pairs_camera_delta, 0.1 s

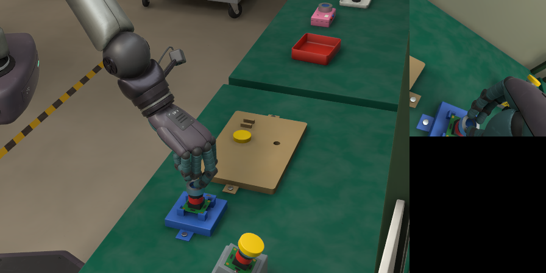R -18 68 1169, 3 84 54, 84 28 -47, 8, tips 15 35 124, 24 59 125, 6 59 126, -10 40 66, -22 39 60. Camera 1577, -3 -84 -54

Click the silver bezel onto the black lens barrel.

position x=+0 y=+3 z=+2 thumb thumb_x=+0 thumb_y=+0 thumb_z=+0 index index_x=+0 index_y=+0 index_z=+0 middle middle_x=+0 middle_y=+0 middle_z=-1 ring ring_x=+0 ring_y=+0 ring_z=+0 little little_x=+0 little_y=+0 little_z=+0
